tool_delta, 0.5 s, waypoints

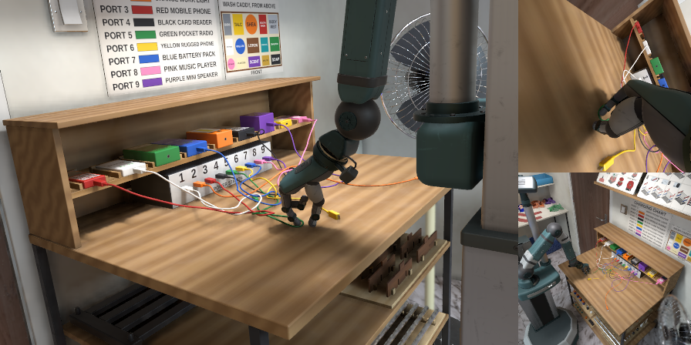R 61 322 845, 8 97 25, -95 0 32, 6, tips 15 32 124, 15 62 125, 6 44 74. Base. Camera 1117, -2 25 97, 100 8 0

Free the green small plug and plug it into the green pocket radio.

R505492499500500499499t501500500i499499500m500500500 B500500500
